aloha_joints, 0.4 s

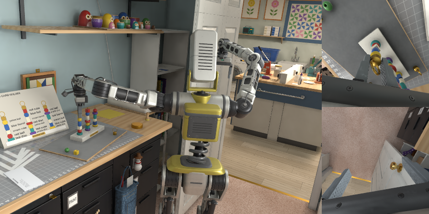R joints 144 20 -127 64 -41 102 -148, 471 -173 394, 0 0 -100, 0 100 0, 110. L joints 57 119 -66 83 105 -86 -102, 179 663 158, 0 0 -100, 94 35 0, 23. Torso joints 423. Base. Camera -1425 215 719, 96 -1 -29, 1 -100 7
[1.002, 2.070, -1.158, 1.453, 1.841, -1.509, -1.781, 0.21, 2.509, 0.352, -2.220, 1.116, -0.712, 1.782, -2.579, 1.00, 0.423, 0.000, 0.000, 0.000]

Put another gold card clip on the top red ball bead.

[0.997, 2.070, -1.147, 1.447, 1.843, -1.517, -1.754, 0.35, 2.509, 0.352, -2.220, 1.116, -0.712, 1.782, -2.579, 1.00, 0.423, 0.000, 0.000, 0.000]
